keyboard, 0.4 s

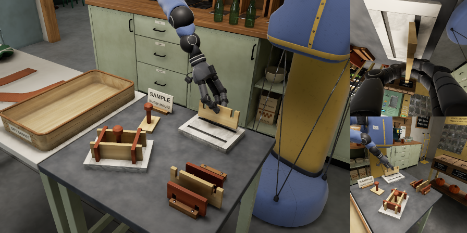R 168 590 991, 41 79 -46, 60 15 78, 5, tips 0 -15 175, 15 13 177, -15 13 177. Camera 1493, 1 54 84, 100 -1 0

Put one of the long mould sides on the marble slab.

> d2 f4 w7 i1 q1 x5
